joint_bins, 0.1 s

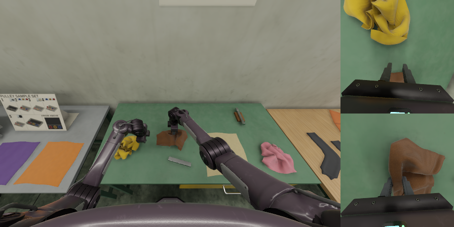R joints 45 -11 -20 26 -21 -71 -48, 601 -28 911, 0 0 -100, -100 1 0, 27. L joints 15 15 -15 86 -61 -72 -15, 523 170 963, 26 -1 -97, 97 -2 26, 30. Torso joints 944. Base. Head 0 49. Camera 136 1 1652, 66 0 -75, 0 -100 0

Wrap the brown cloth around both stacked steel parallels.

130 127 127 123 130 131 126 50 128 128 128 128 128 128 128 69 128 128 128 128 128 128
